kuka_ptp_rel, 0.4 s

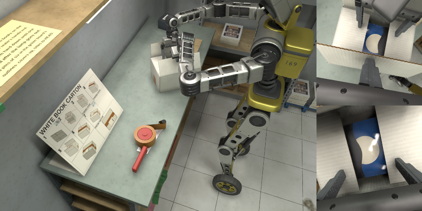R joints 77 15 -84 61 91 -86 -85, 518 -51 144, -15 17 -97, 76 65 0, 110. L joints 80 37 -84 110 71 -68 25, 458 46 209, 28 -34 -90, -76 -65 0, 0. Torso joints 476. Base. Camera 130 1109 1082, 26 -61 -75, -92 -39 0

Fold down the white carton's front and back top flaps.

R: PTP_REL {A1 0.02, A2 -0.01, A3 -0.01, A4 0.09, A5 -0.02, A6 -0.01, A7 0.10}
R: GRIP(109.8)
L: PTP_REL {A1 -3.90, A2 -5.28, A3 -2.04, A4 -7.33, A5 -4.18, A6 3.72, A7 -1.15}
